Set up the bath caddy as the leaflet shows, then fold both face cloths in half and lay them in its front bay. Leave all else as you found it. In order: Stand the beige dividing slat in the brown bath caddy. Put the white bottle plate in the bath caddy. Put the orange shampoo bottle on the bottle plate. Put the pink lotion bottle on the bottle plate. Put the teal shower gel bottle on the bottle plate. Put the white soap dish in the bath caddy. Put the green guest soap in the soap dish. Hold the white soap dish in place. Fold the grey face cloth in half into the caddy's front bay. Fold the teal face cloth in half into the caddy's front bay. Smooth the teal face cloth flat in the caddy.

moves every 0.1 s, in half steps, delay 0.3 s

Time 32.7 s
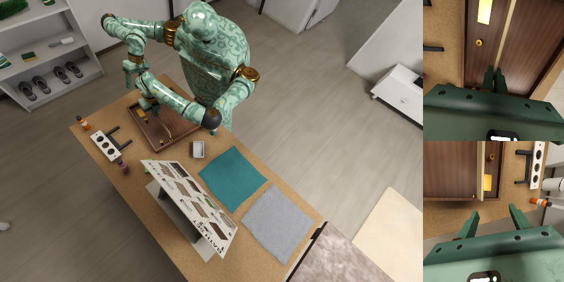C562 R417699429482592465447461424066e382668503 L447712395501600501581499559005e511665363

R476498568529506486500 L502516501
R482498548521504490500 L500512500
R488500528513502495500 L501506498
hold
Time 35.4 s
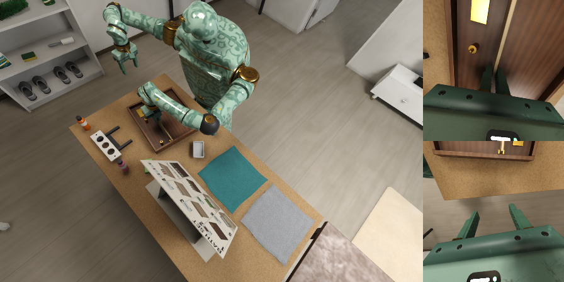C562 R409698454500600498439499421066e385665520 L446726396501600502580498559020e511676363

L516438494
L542446485500496500500
L569460476500492500500
L586472469500492500500
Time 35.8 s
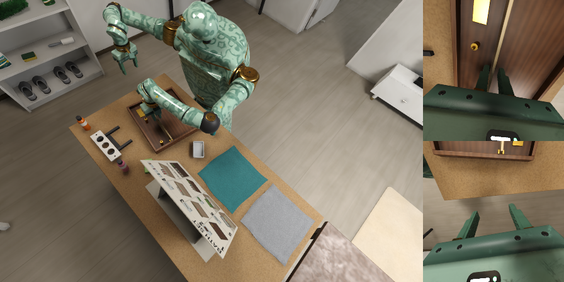C562 R409698454500600498439499421066e385665520 L447719396501600501580498559020e511671362

L594480464500490500500
L597484464501490498500e597492467
L598484465499490497500e597496474
L599484463499490497500
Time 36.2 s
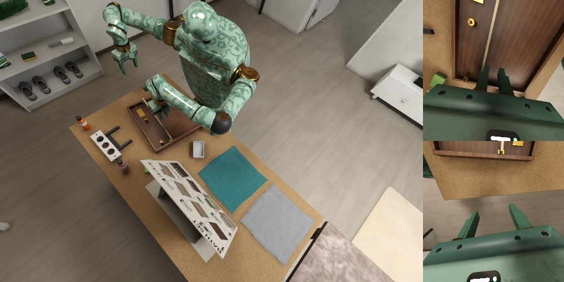C562 R409698454500600498439499421066e385665520 L462709390500600501577499564020e529662354

L598482462499490497500
L597482464499490497500
L597484464499490497500
L598484465499490497500
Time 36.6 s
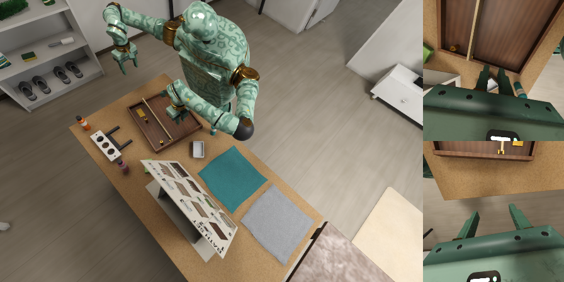C562 R408698454500600498439499421066e385665520 L481706382500600501573500569020e545661350

L598484465501490498500
L594484464501492498500
L587486467499492497500
L564490476499492497500
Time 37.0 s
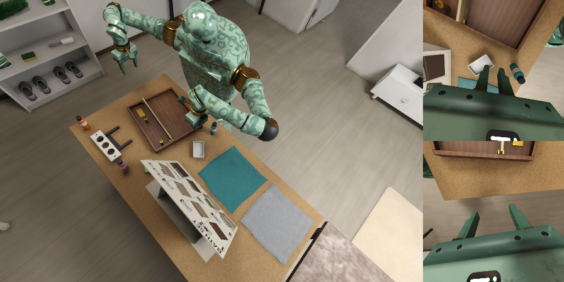C562 R409698454500600498439499421066e385665520 L502703374500600500567500574020e569660351

L542492485
L522496493
hold
hold
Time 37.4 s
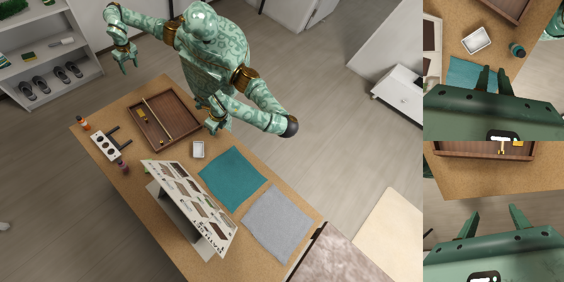C562 R409698454500600498439499421066e385665520 L519700367500600501562499578020e589661357

L500500500
hold
hold
B501502504
B502508515
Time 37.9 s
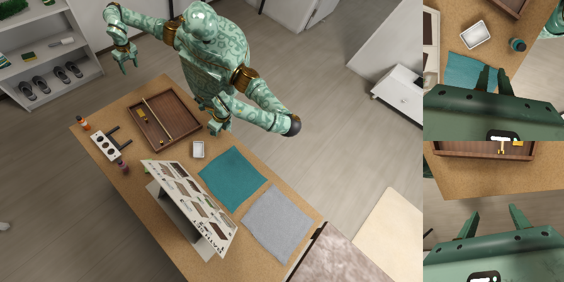C562 R409698454500600498439499421066e385665520 L522699366501600501562499578020e591662358

B504516531
B506523546
B508529558
B509532565
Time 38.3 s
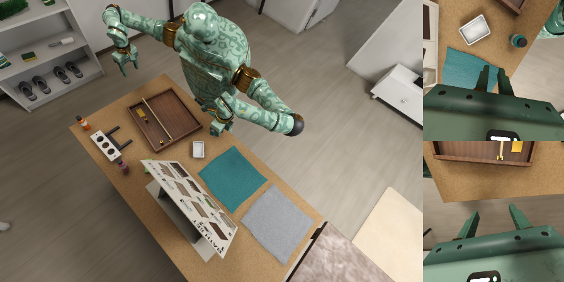C562 R412698445500600498443499418066e386665510 L530699363502600500558499581020e600662358

B508533567
B508533564
R501498503 B508530557
B506524547
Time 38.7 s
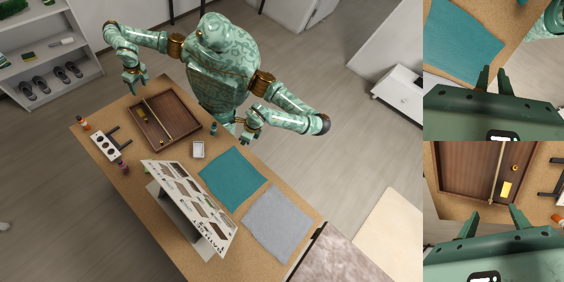C562 R432698413500600499460499409066e393665472 L562699355501600501542499591020e632662363

B504516532
B502507515
hold
hold
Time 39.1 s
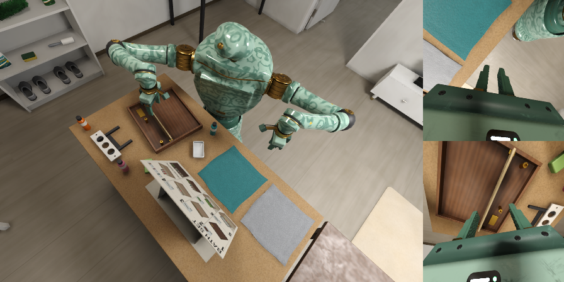C562 R449698393500600499472499404066e402665449 L587700353501600501529499596020e652662370

hold
hold
hold
hold
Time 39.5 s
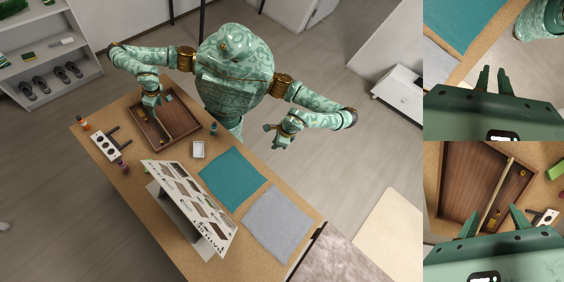C562 R451698391500600498474499404066e404665444 L589699353501600501528499596020e656662372

R487504494500502500508
R471510485500506500500
R447520474500512500500
R428526464500518500500
